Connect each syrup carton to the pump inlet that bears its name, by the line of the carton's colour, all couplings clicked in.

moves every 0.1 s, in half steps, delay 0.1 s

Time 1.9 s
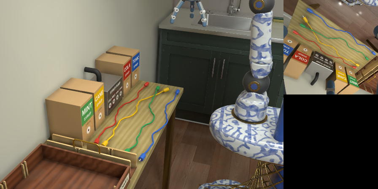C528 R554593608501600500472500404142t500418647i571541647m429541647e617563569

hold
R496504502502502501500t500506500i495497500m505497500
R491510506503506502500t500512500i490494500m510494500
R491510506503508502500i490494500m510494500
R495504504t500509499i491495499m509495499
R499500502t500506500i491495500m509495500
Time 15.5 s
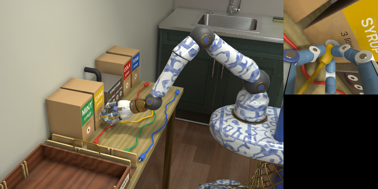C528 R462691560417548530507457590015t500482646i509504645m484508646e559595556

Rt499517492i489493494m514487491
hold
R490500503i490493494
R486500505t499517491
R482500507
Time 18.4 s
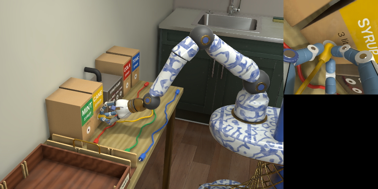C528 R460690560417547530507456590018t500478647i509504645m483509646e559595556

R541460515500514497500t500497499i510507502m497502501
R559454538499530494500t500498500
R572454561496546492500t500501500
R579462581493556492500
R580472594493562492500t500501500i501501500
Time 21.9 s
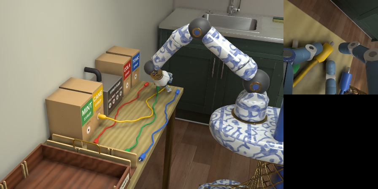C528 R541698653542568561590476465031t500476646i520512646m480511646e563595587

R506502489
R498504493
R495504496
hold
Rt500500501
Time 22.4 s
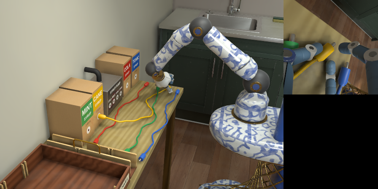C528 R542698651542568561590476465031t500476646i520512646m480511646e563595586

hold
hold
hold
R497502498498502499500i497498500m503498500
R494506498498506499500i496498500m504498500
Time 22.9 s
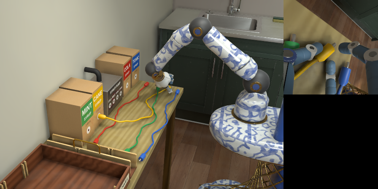C528 R542698650542568561590476465031t500476647i520512646m480511646e563595586

R491506498500508500500t500501499
R491506498501506498500i496498500m504498500
R493504500501506498500i496498500m504498500
R493504500500506500500i496498500
R494504501i496498500m499500500
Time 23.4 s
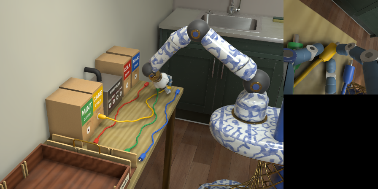C528 R540700650546567559588475460023t500478646i515509646m485509646e561598587

Rt500499501i496498500
Ri496497500
Ri500499500m500499500
Rt500504498i493496496m507495497
hold
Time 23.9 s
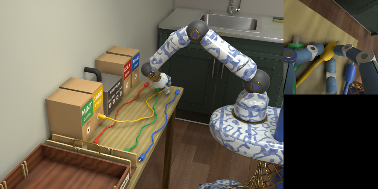C528 R539700650546567558588476458020t500478646i512507647m485510646e560598587

Rt500505498i492496496m507495497
hold
Ri492496496
Rt500506498i491495495m507495496
R500500500i490495495m508494496
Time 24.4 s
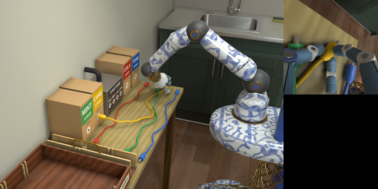C528 R539700650546567558588476458017t500479646i512506646m487509646e560599587

R500486500501498498500t500507497i489494494m509493495
R500468500504496495500t500508497i489494494m510493495e505486484
R500442500508492493500t500510496m510492494
R498420496510488493500
R494394491513480492500t500512495i491495495m512490492
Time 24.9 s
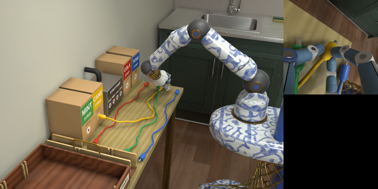C528 R539694650546564561588474460013t500479646i508504644m488508646e562596584

R489380484516470489500t500512494m513489491
R481386476516460489500t500513494i490494494m514488491
R473404470513452489500t500514493i489493493m515488490
R466428465509448492500m515487489
R465450464508448493500m514486489
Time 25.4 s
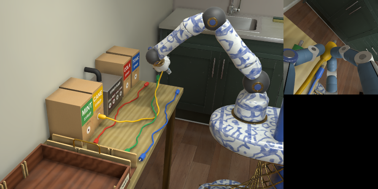C528 R534666646529553580595471485012t500480646i507504644m489509645e575580574

R461468462506446495500
R461480462504446495500
R461490462502446494500
R458498462501446496500
R457506461501446496500t500514493i490494494m513485489
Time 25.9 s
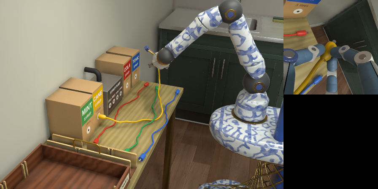C528 R523657636490549587589466530012t500480646i507503644m489509645e588571568

R457512461501444496500
R457516461499444494500
R457520464499446494500i490495494m513484489
R456526465498446493500
R453532466498446493500
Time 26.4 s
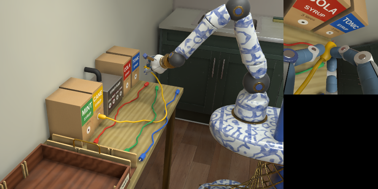C528 R511661626452550572563462568012t500480646i507503644m489508645e594569568

R453540466497446490500
R451550469495446486500i491495495m513483489
R451564472492448484500
R454574478493454482500
R462576484493464482500
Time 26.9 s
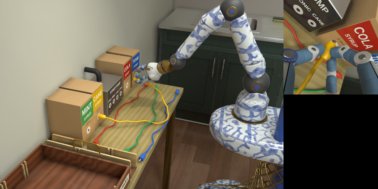C528 R498673616430559542520461590012t500480646i507503644m489508645e589571575

R470568490493474482500t500515492i492496495m513482488
R478554496495484486500
R484540498496490492500
R491522498496494495500t500513494i496498498m510484490
Rt500511495i498499499m508487492
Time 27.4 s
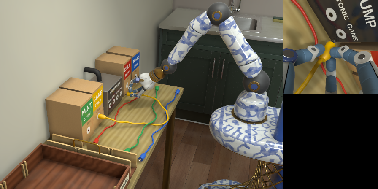C528 R491689612432570524495464593012t500480645i507503644m489507645e579579586

R500500500500500500500t500512495m508487493
hold
hold
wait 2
R500502500
hold
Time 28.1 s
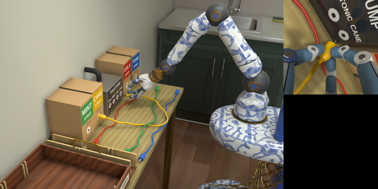C528 R490690612432570522494464593012t500480646i507504645m488508645e579580587

hold
hold
R497500500503502510500
R493500502507506520500
R489502504509506524500
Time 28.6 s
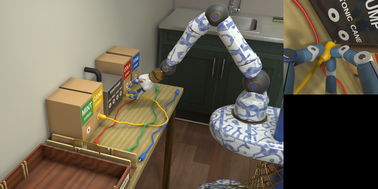C528 R490691612431568523495464593012t500480646i507504645m488508645e578580587

R489502504509506524500
R486500505505504516500i498498499m509487492
R485500504
R482498507
R484500508
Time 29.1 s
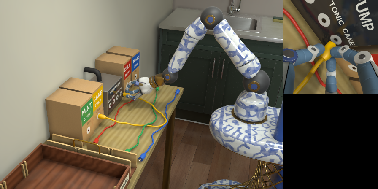C528 R486691614422555530505458591013t500480646i507504645m488508645e574584588

R491500506
Rt500514493i497498498m511486491
Rt500515492i495497497m512485490
Rt500517492i493496496m514484489
R493500502
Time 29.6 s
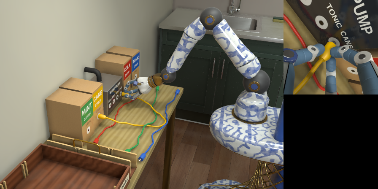C528 R485690614422555530505458591012t500480645i507503645m488507645e574585588

R489500504t500516493i494496497
R485500507
R481500509
R481498509
R477498511i496497498m514483488
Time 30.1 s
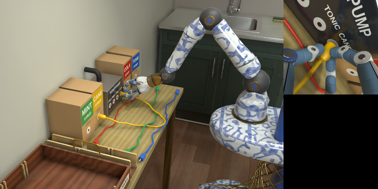C528 R483690615422555530505458591012t500480645i506503644m488507645e573585588

R474500511t500514494i487494491m517491490
R477500511
hold
R493500502
R503502500
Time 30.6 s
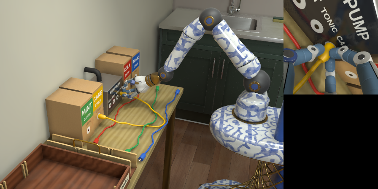C528 R482690615422556529505459591011t500480645i505502643m487506645e573586589

hold
hold
R499500502
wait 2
R503500500
R506500499i488493492m516489490
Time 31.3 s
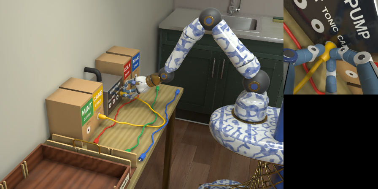C528 R482690615422555530505458591011t500480645i505503643m488507645e573586589

R506500499t500511496i491494494m513490492
Rt500512494i489493492m514489490
Rt500513494i488493491m515488489
hold
Rt500510496i491494494m512491493
Rt500503499i497498498m504497498
Rt500499500i501500500m499500500
Rt500499500i501501500m499501500
R506496499t500498499i502501500m498501499
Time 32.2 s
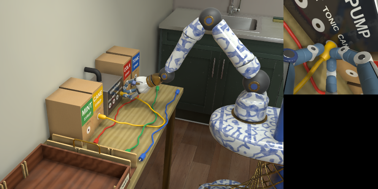C528 R483690615422555530506458591013t500479646i506503644m487509646e573585588

R511488498499502502500t500498499i503502500m498501499
R517480497498504506500t500496500i506504501m494502500
R521470498496512509500i511507502m494502501
R526462499492520514500t500499501i511506502m494502501
R529460504484532518500t500501501i509505502
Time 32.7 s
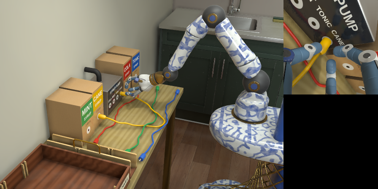C528 R487685615421552533513461591026t500474646i513508645m482511646e576582587

R528462513476544519500
R524470518472550521500t500501500
R520478520471552523500
R518484523471554523500
R515486523469554525500
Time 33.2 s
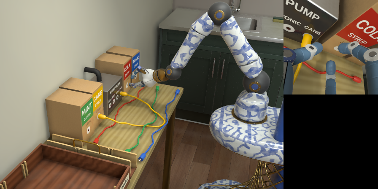C528 R493677619430547553555488583031t500476647i520512646m480512646e580578582

R512488524471554526500
R509492524473554527500
R508494523475554527500
R508496526477554528500
R510496527477554531500
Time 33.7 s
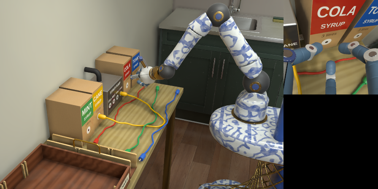C528 R497675626449548571586522546032t500476647i520512646m479512646e578579580

R508496526479554532500
R508498526482554531500
R507500528482554531500
R508502526483554533500
R510502527487554535500
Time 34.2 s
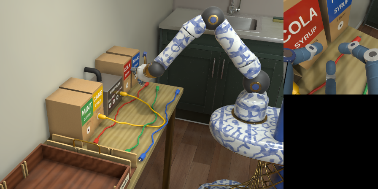C528 R500674634473551582586551496032t500476647i520512646m479512646e573582581

R508506526489554534500
R510506527489554534500
R510508527491554533500
R510510527492554534500
R510514527494554535500
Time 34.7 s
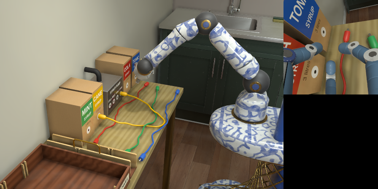C528 R503676641499555584553571454032t500476647i520512646m479512646e567589583

R513516527495554534500
R513518527497554535500
R513522527498554533500
R512522524497550530500
R510522520498546526500
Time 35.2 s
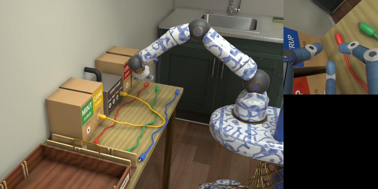C528 R507681647521561577501578438032t500476647i520512646m479512646e562597588

R508518516499536522500
R508514513501526516500
R505506506501514508500
hold
R500500500
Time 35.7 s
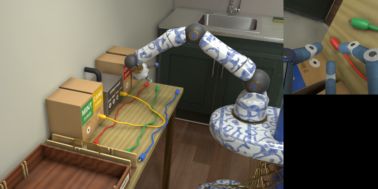C528 R509685650530564570474577441032t500476647i520512646m479512646e559603591

hold
R500502503
R503512517504496498500
R504526535508494496500
R506538546508492496500
R504542545510492497500
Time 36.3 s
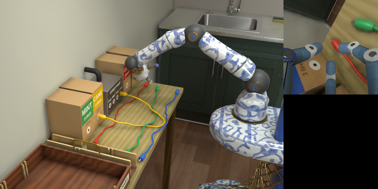C528 R509688654530562573477578442032t500476647i520512646m479512646e558605592

R505542534507494498500
R501536518504496498500
R500528510
R499522504502498501500
R500516500
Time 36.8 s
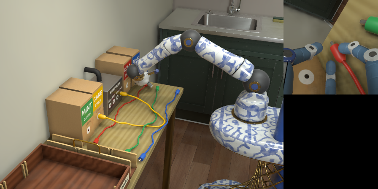C528 R510697661528558577481582445032t500476647i520512646m479512646e555612594

R501512498
R500506500
R500502500
hold
Ri501501501
Rt500503500i499500500m502499500
R500502497500504500500t500505500i496498500m504498500
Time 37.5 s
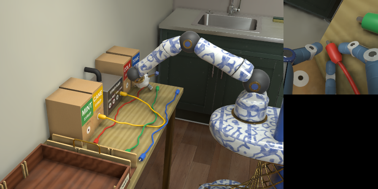C528 R510700662527558577481582446031t500476647i520511646m479512646e554613594

R498504496500508500500t500505500i496498500
R496504495500510500500t500505500m504498500
R498504496500510500500t500505500i496499500m504498500
R500504497t500505500i500501500m500501500
Rt500505500
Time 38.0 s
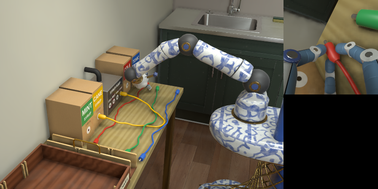C528 R510701661533558575477582447020t500484647i517507646m483508647e553616594

Rt500501500i499502500m502501500
Rt500505497i491497497m509497497
Rt500510494i484493493m516493492
Rt500515492i480491489m521490489
Rt500514493m519491489
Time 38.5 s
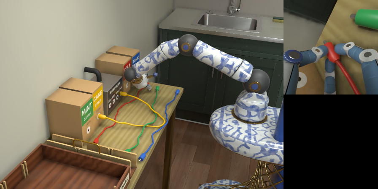C528 R510701661533558575477582447016t500486646i515507646m484507646e553617594

Rt500513493
Rm519492490
Rt500512494
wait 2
R500484497501498498500
R499464494501496498500
R499440492504494498500
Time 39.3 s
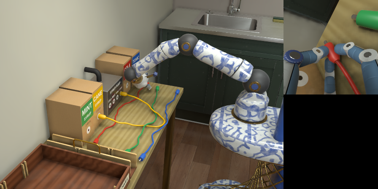C528 R510699660532557576478582447015t500488645i515507646m485506646e553616594

R499420487507488498500
R500398480509478494500
R499384474510466493500i481491489m520493489
R495396469509456492500
R495418469507450490500
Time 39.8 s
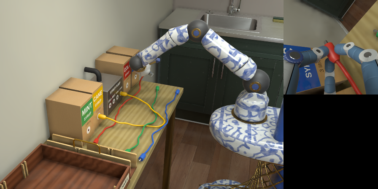C528 R509675656518551584492586450015t500488645i515507646m485507646e561598588

R495446469506448492500
R497466470504448491500
R496484472504446491500
R496496475504446491500
R496506475504446491500
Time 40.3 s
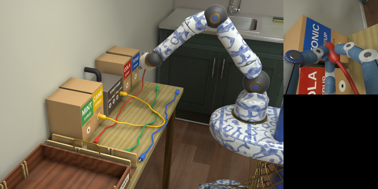C528 R506664648480546586522588458015t500488645i515507646m485507646e576580581

R496510475504446491500e540476507
R495516476504446491500
R494522478504446491500
R489532477503444490500
R488540479503446490500
